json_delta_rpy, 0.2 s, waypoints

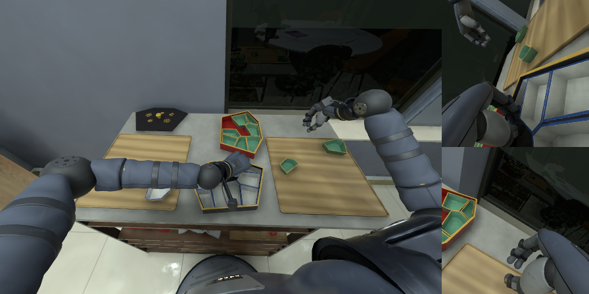R 487 -480 953, 12 13 -99, 96 -29 8, 14, tips 15 32 125, 23 62 126, 6 61 125, -10 41 66, -22 39 59. L 445 -191 829, 41 -20 -89, -18 94 -29, 0, tips 15 -39 124, 23 -54 125, 6 -54 125, -10 -43 55, -22 -42 51. Base. Head -16 49. Camera 125 -21 1371, 63 -18 -75, -27 -96 0

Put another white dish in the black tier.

{"right": {"position": {"x": -0.1, "y": 0.2, "z": 0.1}, "thumb": {"thumb_x": 0.0, "thumb_y": -0.7, "thumb_z": 0.0}, "index": {"index_x": -0.6, "index_y": 0.4, "index_z": 0.0}, "middle": {"middle_x": 0.0, "middle_y": -0.3, "middle_z": 0.0}, "ring": {"ring_x": -0.1, "ring_y": 0.1, "ring_z": -0.7}, "little": {"little_x": 0.2, "little_y": -0.1, "little_z": -0.1}}, "left": {"position": {"x": 0.0, "y": 0.1, "z": 0.4}, "grip": 0.03, "thumb": {"thumb_x": 0.0, "thumb_y": 2.0, "thumb_z": 0.0}, "index": {"index_x": 0.0, "index_y": -2.0, "index_z": 0.0}, "middle": {"middle_x": 0.0, "middle_y": -2.0, "middle_z": 0.0}, "ring": {"ring_x": -0.1, "ring_y": -0.3, "ring_z": -0.2}, "little": {"little_x": 0.4, "little_y": 0.0, "little_z": 0.0}}, "base": {"forward": 0.0, "left": -0.1, "turn_left": 0.0}}
